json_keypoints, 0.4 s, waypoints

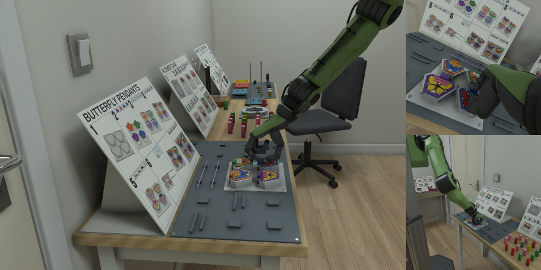R 236 -407 25, 9 15 -98, 86 -51 0, 5, tips 18 32 107, 18 62 108, 7 43 73, -10 40 65. Base. Camera 658 392 421, -28 -90 -32, -95 31 -6
{"arm": {"points": [225.2, -425.4, 142.8, 224.8, -400.8, 24.7, 246.7, -413.7, 24.7], "thumb": [17.6, 32.1, 106.6], "index": [17.9, 61.8, 108.0], "middle": [6.6, 43.2, 72.9], "ring": [-9.7, 40.5, 64.5]}, "base": [0.0, 0.0, 0.000]}

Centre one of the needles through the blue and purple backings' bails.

{"arm": {"points": [226.0, -428.5, 147.7, 226.3, -404.2, 29.6, 246.6, -416.2, 29.5], "thumb": [17.6, 34.1, 105.6], "index": [17.9, 59.8, 107.0], "middle": [6.6, 43.5, 73.7], "ring": [-9.8, 40.6, 66.1]}}
